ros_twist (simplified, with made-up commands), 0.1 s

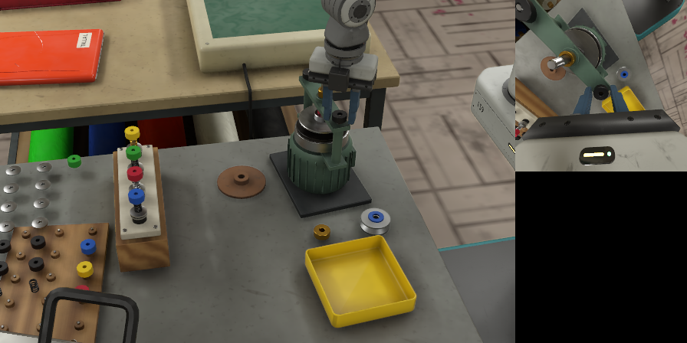R 543 113 218, 0 0 -100, -87 49 1, 34. Base. Camera 920 1184 1020, -16 -75 -64, -98 21 0

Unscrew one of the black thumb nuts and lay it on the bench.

twist: {linear: {x: 0.000, y: 0.000, z: 0.000}, angular: {x: 0.00, y: 0.01, z: -0.60}}
gripper: {position: 0.000}
cmd_vel: {linear: {x: 0.000, y: 0.000}, angular: {z: 0.00}}
